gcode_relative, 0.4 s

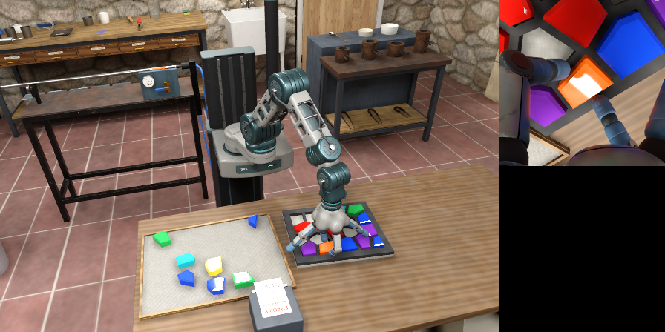R 589 170 843, 0 0 -100, 100 2 0, 43, tips 0 -31 157, 123 0 139, 0 31 157, -125 0 136. Base. Camera 1409 -202 1729, -82 14 -55, 20 98 -5

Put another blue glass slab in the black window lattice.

G91 G1 X-0.1 Y0.2 Z22.7 A0.0 B0.0 C0.0 S45.0
M100 (thumb) 0.0 -1.0 1.0
M100 (index) 0.1 0.0 -0.9
M100 (ring) 0.9 0.0 0.9
